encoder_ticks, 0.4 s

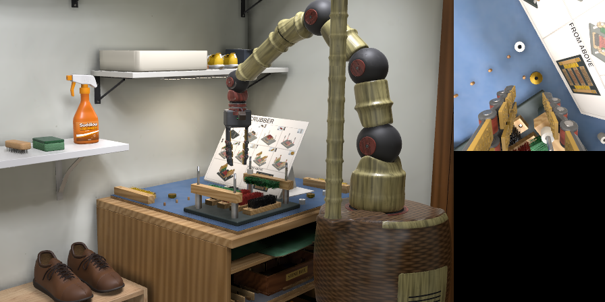R joints -21 12 27 87 0 54 31, 572 211 146, -1 0 -100, -18 -98 0, 40. Torso joints 198. Base. Camera -1406 1107 541, 91 -39 -17, -40 -92 1
1808,2184,2353,3040,2052,2665,2401,40,198,0,0,2048

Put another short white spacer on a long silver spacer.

1824,2296,2349,2948,2044,2647,2692,40,198,0,0,2048
